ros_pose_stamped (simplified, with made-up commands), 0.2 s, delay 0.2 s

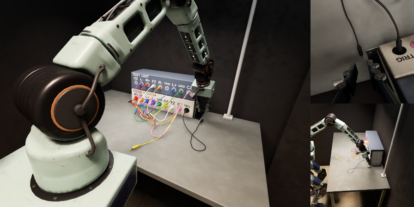R 677 -238 87, 43 -11 -90, 25 97 0, 25. Base. Camera -157 -224 444, 88 28 -39, 31 -95 3
pose: {position: {x: 0.6769, y: -0.2377, z: 0.0867}, orientation: {x: 0.123, y: 0.966, z: -0.030, w: 0.224}}
gripper: {position: 0.0254}
base: {forward: 0.0000, left: 0.0000, turn_left: 0.000}

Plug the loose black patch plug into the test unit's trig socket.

pose: {position: {x: 0.6794, y: -0.2388, z: 0.0853}, orientation: {x: 0.129, y: 0.965, z: -0.032, w: 0.228}}
base: {forward: 0.0001, left: 0.0000, turn_left: 0.000}
